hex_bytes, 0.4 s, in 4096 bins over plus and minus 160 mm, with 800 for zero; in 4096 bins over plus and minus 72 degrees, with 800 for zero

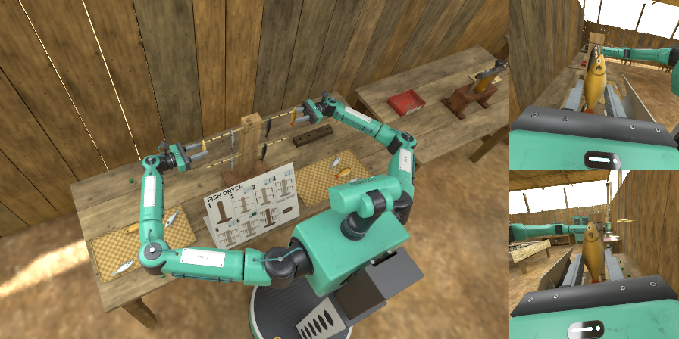R 267 1133 1032, -86 -17 -48, -48 -9 88, 36. L -127 1132 825, 89 0 46, 46 1 -89, 36. Base. Camera 1481, 6 84 54, 100 -8 0

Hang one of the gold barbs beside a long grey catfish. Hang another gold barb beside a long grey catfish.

7A4832A35800800800B208117ECA3E800800800B21800800800
